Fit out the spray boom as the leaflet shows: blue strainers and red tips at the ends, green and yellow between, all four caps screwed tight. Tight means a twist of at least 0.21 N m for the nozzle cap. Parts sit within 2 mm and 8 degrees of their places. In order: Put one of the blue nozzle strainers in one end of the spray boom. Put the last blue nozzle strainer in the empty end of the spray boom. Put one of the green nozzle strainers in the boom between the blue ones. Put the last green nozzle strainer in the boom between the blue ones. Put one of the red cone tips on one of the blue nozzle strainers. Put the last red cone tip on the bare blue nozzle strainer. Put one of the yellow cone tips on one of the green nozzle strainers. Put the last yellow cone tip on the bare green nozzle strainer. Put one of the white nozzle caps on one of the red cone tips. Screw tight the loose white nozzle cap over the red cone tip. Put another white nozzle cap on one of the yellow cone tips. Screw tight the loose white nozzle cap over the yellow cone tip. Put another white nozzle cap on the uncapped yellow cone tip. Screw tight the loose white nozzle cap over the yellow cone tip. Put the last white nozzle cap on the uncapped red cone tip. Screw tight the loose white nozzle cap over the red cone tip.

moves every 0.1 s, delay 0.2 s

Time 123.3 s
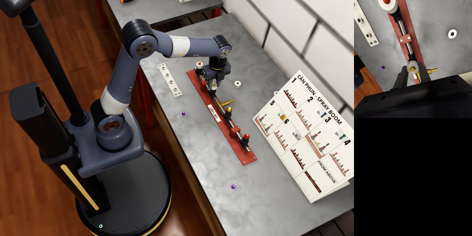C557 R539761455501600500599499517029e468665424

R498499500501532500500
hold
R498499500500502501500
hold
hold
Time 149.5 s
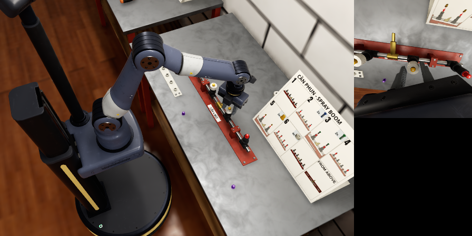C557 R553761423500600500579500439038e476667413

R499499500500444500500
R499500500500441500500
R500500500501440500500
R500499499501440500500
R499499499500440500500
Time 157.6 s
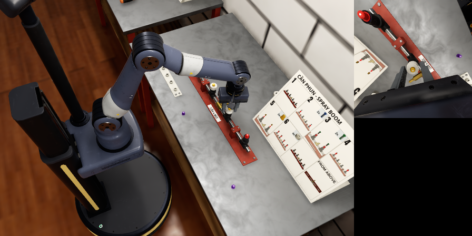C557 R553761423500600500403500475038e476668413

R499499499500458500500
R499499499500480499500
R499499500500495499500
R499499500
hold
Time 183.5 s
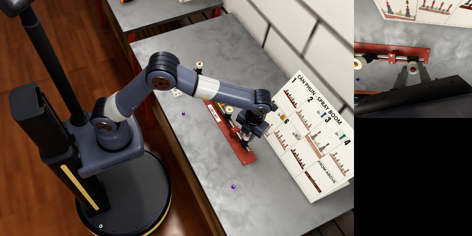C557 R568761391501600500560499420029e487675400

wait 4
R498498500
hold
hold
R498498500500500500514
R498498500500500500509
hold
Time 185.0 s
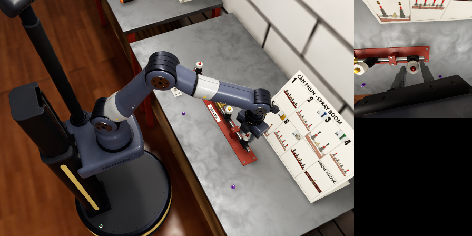C557 R567761390501600500574499432038e487675400

R499499500500441500500
R500499500500441500500
R500499500500440500500
R499500500500440500500
R499500500500441500500
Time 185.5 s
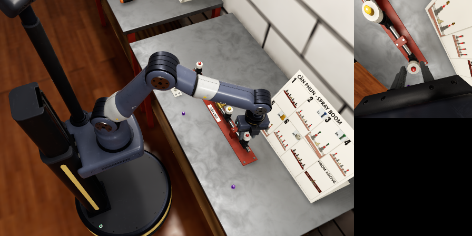C557 R567761390501600500594500535038e487675400

R499499500500440500500
R499499500500439500500
R499499500500439500500
R499499500500440500500
R499499500499441500500
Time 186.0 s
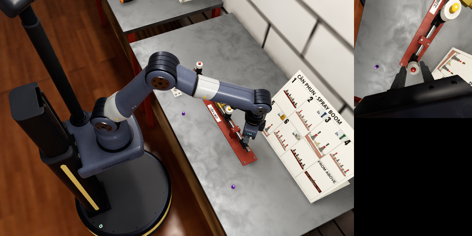C557 R567761391500600500509500600038e487675400

R499500500499440500500
R499500500500441500500
R499499499500439500500
R499499499500440500500
R499499500500441500500
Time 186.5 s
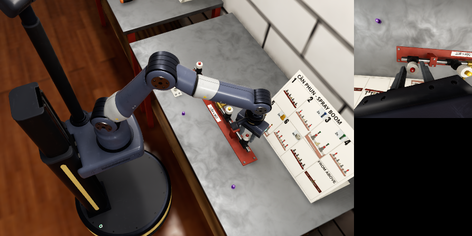C557 R567761390501600500414501552038e487675400

R500500500500440500500
R500499500500442500500
R499499500500444500500
R499499500500459500500
R499500500500480500500
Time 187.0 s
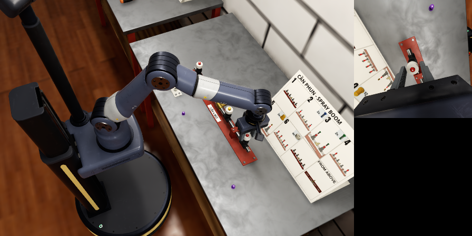C557 R567761390500600500414500448038e487675400

hold
hold
R499499500
R499499500500501500479
hold
hold
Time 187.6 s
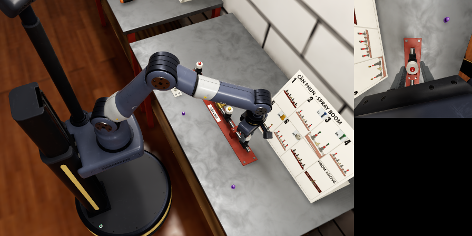C557 R567761390500600500425500434038e487675400

hold
hold
hold
R498499499500511500500
R498499499500533500500
R498499499500550500500
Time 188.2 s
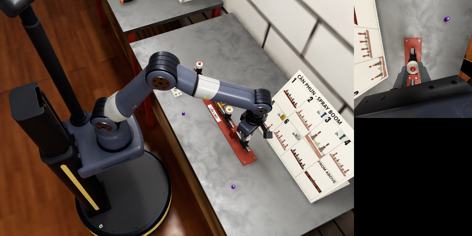C557 R568761391500600500423500436029e487675400

R498499499500557500500
R498499499500560500500
R498499499500560500500
R498499499500560500500
R498499499500560500500
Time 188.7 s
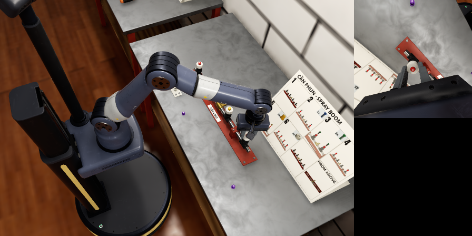C557 R568761391500600500403500526029e487675400

R498499499500562500500
R497499499500560500500
R497499499500560500500
R497499499500560500500
R497499499500562501500
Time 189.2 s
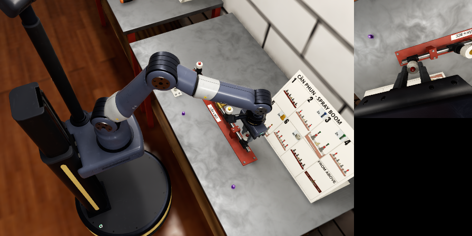C557 R568761391501600500480500598029e487675400

R497499499500560501500
R497499500500560500500
R497499500500561500500
R497499500500560500500
R498499500500560500500
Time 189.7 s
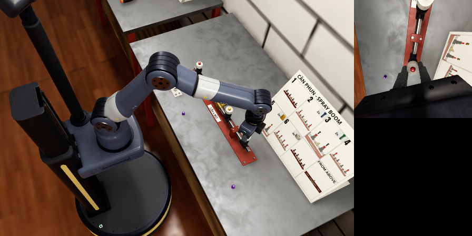C557 R568761390501600499580500560029e487675400

R498499500501561500500
R498499500501561500500
R498499500500559500500
R498499500500556500500
R498499500500543500500
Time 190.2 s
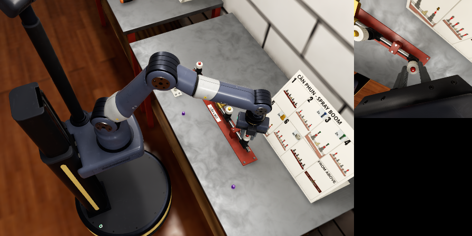C557 R568761390501600500589499455029e487675400

R498499500500520500500
hold
R498499500500501500500
hold
hold
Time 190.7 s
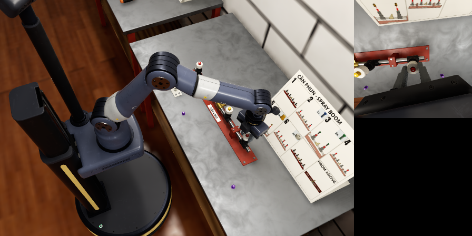C557 R568761391501600500557499418029e487675400

R498499500500500500515
R498499500500500500509
hold
hold
R500499500500488500500
R500499500500467500500
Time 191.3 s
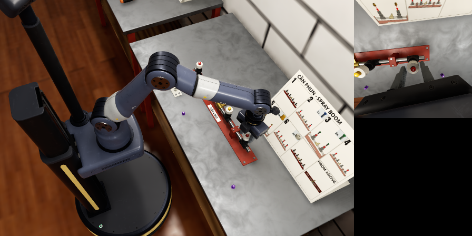C557 R567761391500600500557499418038e487675400

R499499500500451500500
R499499500500444500500
R499499500500441500500
R499500500500439500500
R499500499500440500500
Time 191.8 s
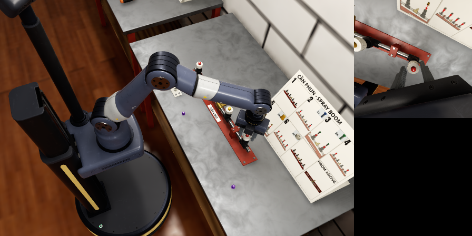C557 R567761391500600500598499479038e487675400

R499499499500440500500
R499499500500441500500
R499499500500441500500
R500500500500440500500
R500500500500440500500
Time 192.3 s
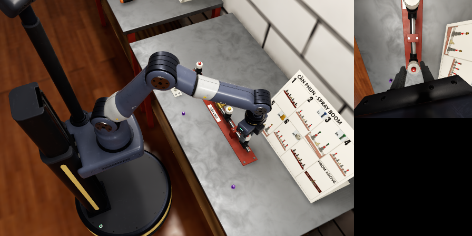C557 R567761390501600500562500579038e487675400

R499499500500440500500
R499499500500440500500
R499499500500441500500
R499500500499440500500
R499499500499440500500
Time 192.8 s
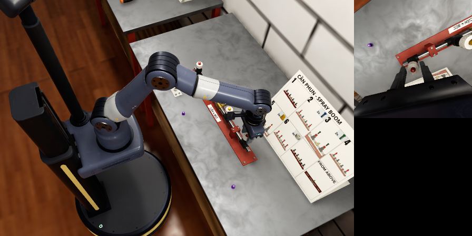C557 R567761390501600500455500589038e487675400

R499499500500440500500
R499499500500441500500
R499500500500441500500
R499500500500442500500
R499499499500444500500
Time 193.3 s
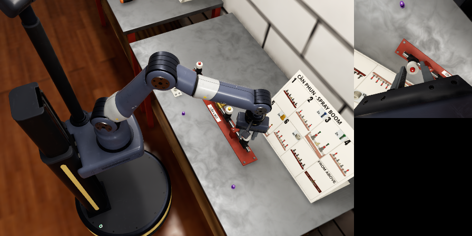C557 R567761391500600500401500488038e487675400

R499499499500458500500
R500499500500480500500
hold
hold
hold
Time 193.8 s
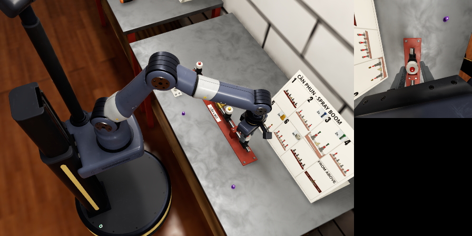C557 R567761390500600500425500434038e487675400

R499499500500500500479
hold
hold
hold
hold
hold
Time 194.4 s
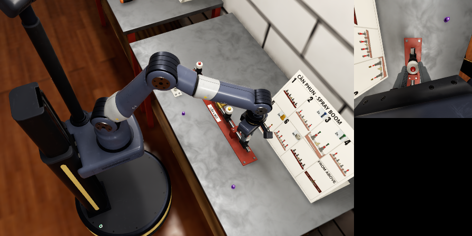C557 R568761391500600500425500434029e487675400

R498500499500512500500
R498500499500533500500
R498500499500549500500
R498500499500557500500
R498500499500560500500
R498500499500560500500
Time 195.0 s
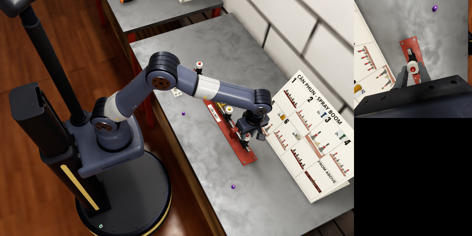C557 R568761391500600500402500481029e487675400

R498500499500560500500
R498500499500561500500
R498500499500562500500
R498500499500561500500
R498500499500561500500
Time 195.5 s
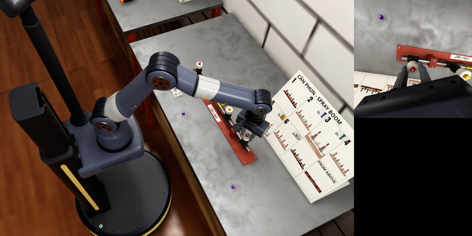C557 R568761391501600500440500580029e487675400

R498500499500560500500
R498499499500560500500
R498499499500561500500
R498499500500561500500
R498499500500561500500
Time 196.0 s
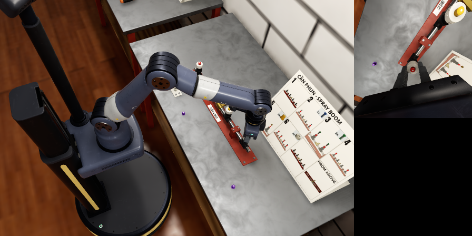C557 R568761391501600500555500583029e487675400

R498499500500560500500
R498499500500560500500
R498499500500560500500
R498499500500561500500
R498499500500559500500
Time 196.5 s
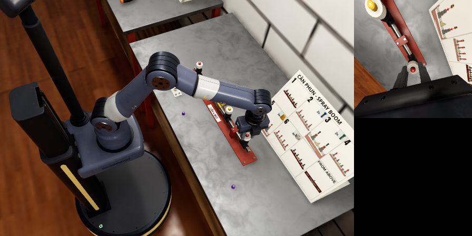C557 R568762391501600499600499497029e487675400

R498499500500557500500
R498499500500542500500
R498499500500521500500
hold
hold
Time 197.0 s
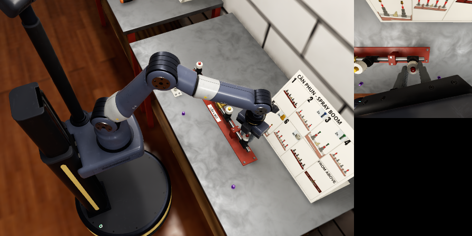C557 R568762391500600499559499419029e487675400

R498499500500500500515
R498499500500500500509
hold
hold
R500500500500497499500
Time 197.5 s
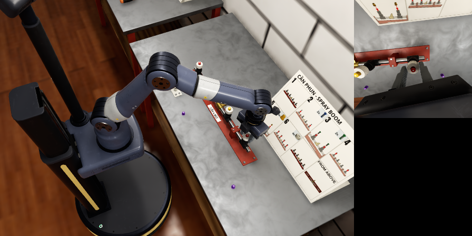C557 R567762391500600500557500418038e487675400

R499499500500478500500
R499499500500458500500
R499500500500447500500
R499500499500441500500
R499499499500440500500
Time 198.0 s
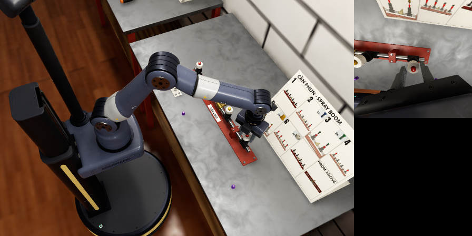C557 R567762391500600500591499458038e487675400

R500499500500441500500
R500499500500441500500
R499500500500440500500
R499499500500440500500
R499499500500440500500
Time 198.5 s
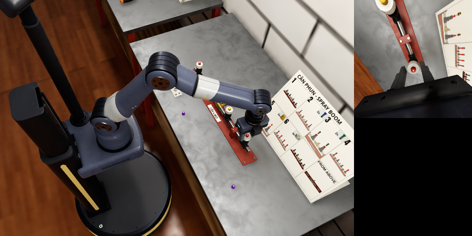C557 R567762390501600500584500554038e487675400

R499499500500440500500
R499500500500440500500
R499500500500441500500
R499499500500440500500
R499499500499440500500
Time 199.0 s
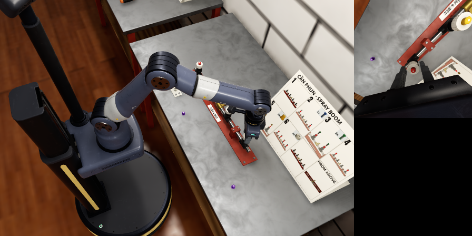C557 R567762391501600500488500599038e487675400

R499499500499439500500
R499500500500440500500
R500499499500440500500
R500499499500440500500
R499499500500441500500
